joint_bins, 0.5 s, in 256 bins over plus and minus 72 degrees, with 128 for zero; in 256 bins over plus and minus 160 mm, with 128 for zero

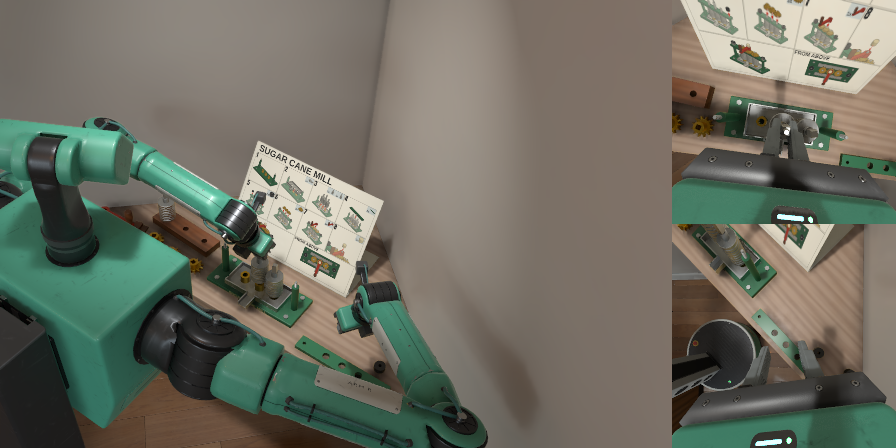R joints 67 75 -87 122 -103 53 -8, 486 -306 172, 23 33 -91, 83 -56 0, 41. L joints 73 20 -96 107 -135 84 91, 556 3 148, 43 1 -90, 0 -100 -1, 11. Torso joints 743. Base. Camera -395 -699 1443, 63 33 -71, 54 -84 8

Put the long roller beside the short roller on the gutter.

128 128 128 128 128 128 128 95 128 128 129 128 129 129 129 0 128 128 128 128
